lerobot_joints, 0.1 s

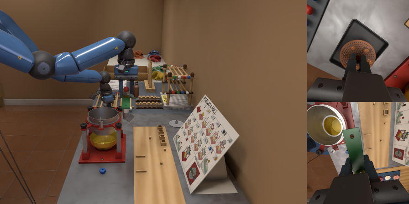R joints -20 49 60 0 -110 -65, 655 -8 326, 0 0 -100, 100 -10 0, 31. L joints 18 27 53 0 -74 0, 583 375 68, 9 3 -100, 30 -95 0, 13. Torso joints 824. Base. Camera 573 -968 683, 19 91 -37, 98 -19 4
{"right_j1.pos": -19.9, "right_j2.pos": 49.1, "right_j3.pos": 60.5, "right_j4.pos": -0.1, "right_j5.pos": -109.5, "right_j6.pos": -64.6, "right_grip.pos": 33, "left_j1.pos": 17.7, "left_j2.pos": 27.1, "left_j3.pos": 53.0, "left_j4.pos": 0.1, "left_j5.pos": -74.4, "left_j6.pos": 0.0, "left_grip.pos": 14, "t1.pos": 823.8, "forward.pos": 0.0, "left.pos": 0.0, "turn_left.pos": 0.0}

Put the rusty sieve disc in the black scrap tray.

{"right_j1.pos": -20.0, "right_j2.pos": 49.2, "right_j3.pos": 60.5, "right_j4.pos": -0.3, "right_j5.pos": -109.7, "right_j6.pos": -64.6, "right_grip.pos": 13, "left_j1.pos": 17.7, "left_j2.pos": 28.4, "left_j3.pos": 48.6, "left_j4.pos": 0.2, "left_j5.pos": -71.3, "left_j6.pos": 0.0, "left_grip.pos": 0, "t1.pos": 823.9, "forward.pos": 0.1, "left.pos": 0.1, "turn_left.pos": 0.0}
